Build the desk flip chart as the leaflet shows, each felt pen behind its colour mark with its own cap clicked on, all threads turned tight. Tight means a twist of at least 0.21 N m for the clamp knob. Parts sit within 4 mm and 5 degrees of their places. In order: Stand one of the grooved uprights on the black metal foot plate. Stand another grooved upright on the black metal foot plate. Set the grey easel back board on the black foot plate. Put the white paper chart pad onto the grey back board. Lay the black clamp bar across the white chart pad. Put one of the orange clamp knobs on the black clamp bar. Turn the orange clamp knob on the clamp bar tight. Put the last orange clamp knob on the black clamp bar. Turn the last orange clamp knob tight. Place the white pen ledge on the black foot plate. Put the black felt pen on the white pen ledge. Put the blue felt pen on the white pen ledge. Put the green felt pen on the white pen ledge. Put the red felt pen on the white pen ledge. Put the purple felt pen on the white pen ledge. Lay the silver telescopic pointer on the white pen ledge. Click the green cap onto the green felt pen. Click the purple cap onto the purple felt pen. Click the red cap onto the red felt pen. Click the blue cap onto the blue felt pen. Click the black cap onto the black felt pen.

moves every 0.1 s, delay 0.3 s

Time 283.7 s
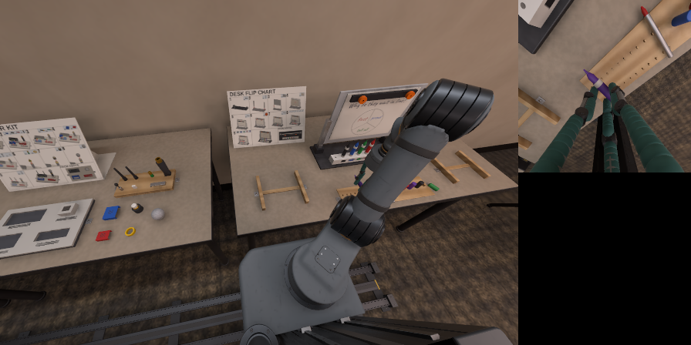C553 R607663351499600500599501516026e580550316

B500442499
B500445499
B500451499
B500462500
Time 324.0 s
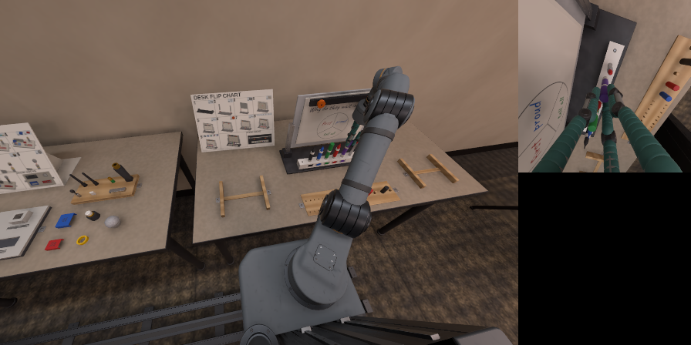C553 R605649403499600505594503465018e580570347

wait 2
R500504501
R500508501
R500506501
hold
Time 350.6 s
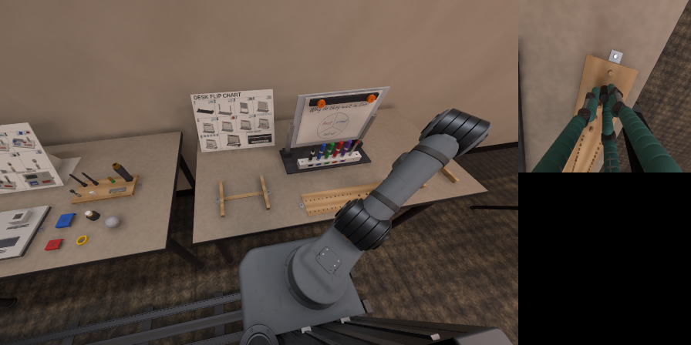C553 R644679356500600501594501465019e607571325

hold
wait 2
R500485500
R500471500
R499465500
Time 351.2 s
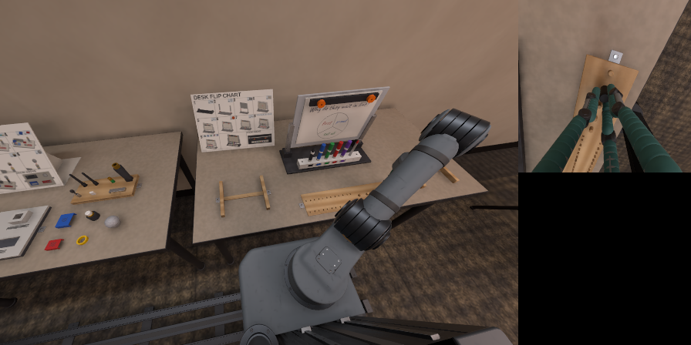C553 R644679356500600501594501465018e607571325

R499469500
R500482500
R500494500
hold
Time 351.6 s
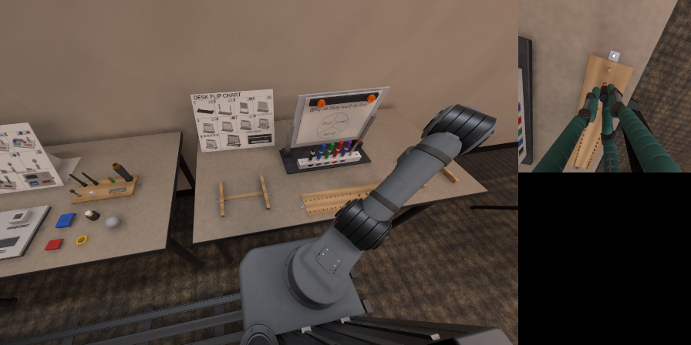C553 R644667356500600501594500465018e603565322

hold
B500502500
B500510500
B500524500
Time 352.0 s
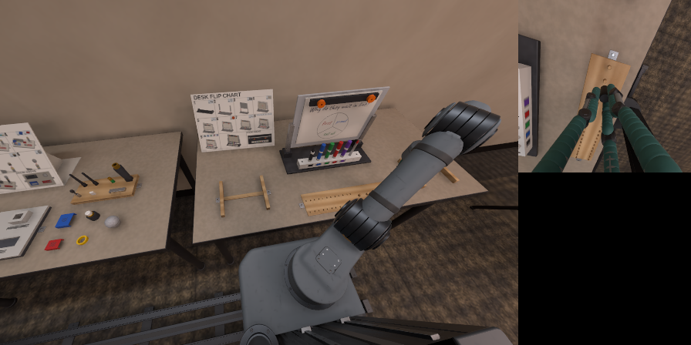C553 R644664356500600501594501465018e603565321

R498499500 B500539500
B500548500
R498499500 B500549500
B500543500
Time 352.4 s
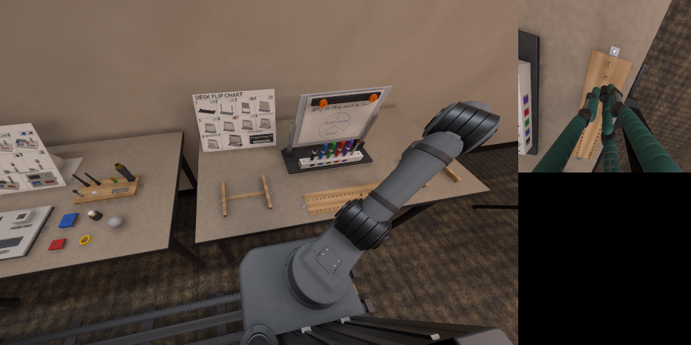C553 R643664356499600501594501465018e602565321

B500531500
R502501500500500501500 B500514500
hold
hold
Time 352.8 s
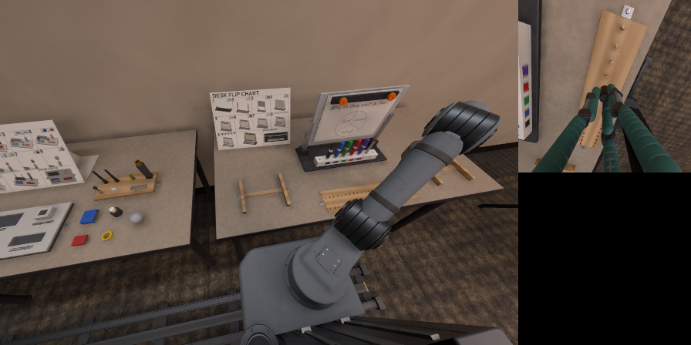C553 R644663356500600501594500465018e604565322

hold
hold
hold
hold
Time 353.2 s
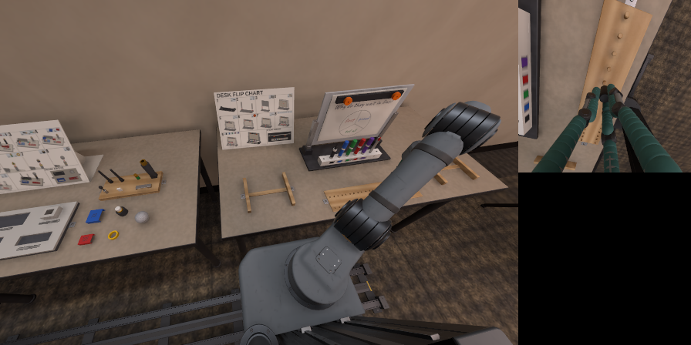C553 R644664356499600501594501465018e603565321

hold
hold
R491491507
R481481515
